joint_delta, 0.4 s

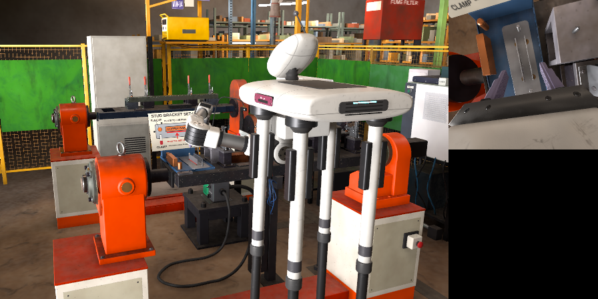R joints -82 102 79 110 91 71 -35, 759 196 1097, 49 2 -87, 4 -100 1, 66. Torso joints 684. Base. Camera -1309 882 1602, 90 -36 -24, -37 -93 0

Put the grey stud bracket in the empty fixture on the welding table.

R521471550491549468490490 B500500500
